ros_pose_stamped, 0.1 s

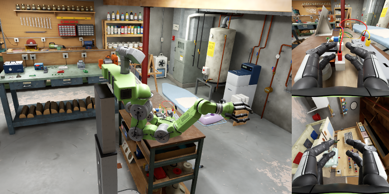R 579 -538 567, 90 -41 -11, 0 -24 97, 30, tips 18 -23 147, 18 23 147, -18 23 147, -18 -23 147. L 572 378 88, 13 99 -7, 99 -13 -5, 23, tips 19 20 146, 18 -19 147, -18 -20 147, -18 21 147. Base. Camera -337 -1305 1091, 34 85 -39, 93 -36 4
right_pose: {position: {x: 0.5793, y: -0.5377, z: 0.5672}, orientation: {x: 0.667, y: 0.330, z: 0.421, w: 0.519}}
right_gripper: {position: 0.0300}
right_thumb: {thumb_x: 0.0183, thumb_y: -0.0232, thumb_z: 0.1467}
right_index: {index_x: 0.0184, index_y: 0.0228, index_z: 0.1467}
right_middle: {middle_x: -0.0184, middle_y: 0.0230, middle_z: 0.1468}
right_ring: {ring_x: -0.0184, ring_y: -0.0227, ring_z: 0.1468}
left_pose: {position: {x: 0.5723, y: 0.3776, z: 0.0882}, orientation: {x: -0.562, y: -0.467, z: -0.500, w: 0.464}}
left_gripper: {position: 0.0231}
left_thumb: {thumb_x: 0.0188, thumb_y: 0.0200, thumb_z: 0.1462}
left_index: {index_x: 0.0184, index_y: -0.0191, index_z: 0.1465}
left_middle: {middle_x: -0.0184, middle_y: -0.0205, middle_z: 0.1467}
left_ring: {ring_x: -0.0184, ring_y: 0.0208, ring_z: 0.1467}
base: {forward: 0.0000, left: 0.0000, turn_left: 0.000}

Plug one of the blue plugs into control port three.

right_pose: {position: {x: 0.5793, y: -0.5379, z: 0.5669}, orientation: {x: 0.667, y: 0.330, z: 0.421, w: 0.519}}
left_pose: {position: {x: 0.5707, y: 0.3686, z: 0.0895}, orientation: {x: -0.562, y: -0.467, z: -0.500, w: 0.464}}
left_gripper: {position: 0.0324}
left_thumb: {thumb_x: 0.0188, thumb_y: 0.0269, thumb_z: 0.1463}
left_index: {index_x: 0.0184, index_y: -0.0266, index_z: 0.1466}
left_middle: {middle_x: -0.0184, middle_y: -0.0268, middle_z: 0.1466}
left_ring: {ring_x: -0.0184, ring_y: 0.0267, ring_z: 0.1466}
